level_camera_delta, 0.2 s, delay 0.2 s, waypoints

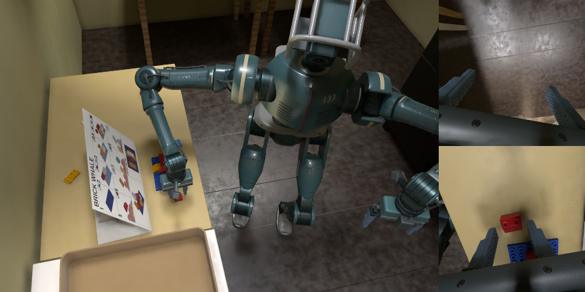R -108 1254 691, -1 100 0, -96 -1 -30, 46. L 506 941 427, 0 100 0, 99 0 -16, 110. Base. Camera 1292, 3 81 59, 100 -4 0

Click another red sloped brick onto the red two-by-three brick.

R501520499500499500460 L500500500 B500501500
